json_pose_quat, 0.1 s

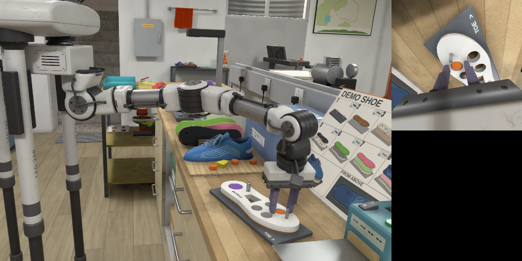R 829 -291 46, -3 17 -99, -99 -15 0, 34. Base. Camera 626 -1043 445, -2 96 -27, 100 4 4
{"arm": {"position": [0.829, -0.291, 0.046], "rotation": [0.055, -0.754, 0.651, 0.065], "gripper": 0.034}, "base": [0.000, 0.000, 0.000]}

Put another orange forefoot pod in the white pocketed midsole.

{"arm": {"position": [0.828, -0.290, 0.054]}}
